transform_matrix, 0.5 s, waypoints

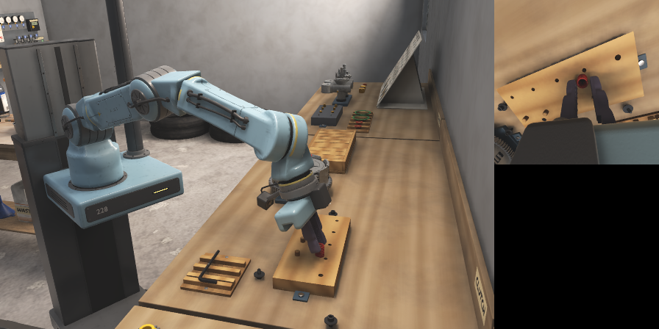R 833 93 50, 34 13 -93, 37 -93 0, 19. Base. Camera 1305 -438 460, -73 59 -35, 64 77 -5
matrix: 0.864 0.370 0.340 0.833 0.346 -0.929 0.133 0.093 0.366 0.002 -0.931 0.050; gripper: 0.019
base: 0.000 0.000 0.000

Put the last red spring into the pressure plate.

matrix: 0.865 0.377 0.330 0.833 0.354 -0.926 0.131 0.093 0.355 0.003 -0.935 0.062; gripper: 0.010
